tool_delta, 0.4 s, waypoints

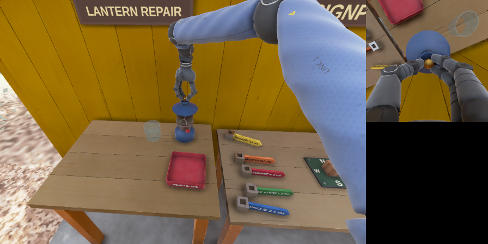R 13 488 829, 0 100 0, -84 0 54, 14, tips 0 -18 175, 15 18 177, -15 19 177. Camera 802, 0 63 78, 100 0 0

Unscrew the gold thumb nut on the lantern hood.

R498502500500500399486t500509497i500492497m500492497
